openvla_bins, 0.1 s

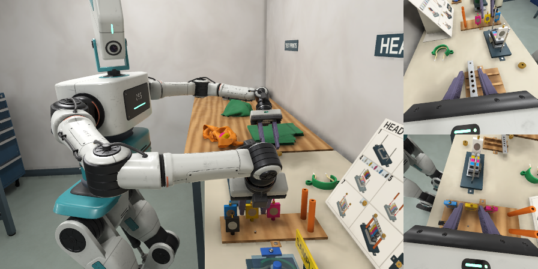R 140 206 775, 6 59 81, 100 -5 -3, 47. L 282 48 1145, 3 87 -49, -100 5 2, 44. Base. Camera 489, -6 -95 -30

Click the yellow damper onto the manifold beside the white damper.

128 128 128 128 128 128 13 128 128 128 128 128 128 87 128 128 128
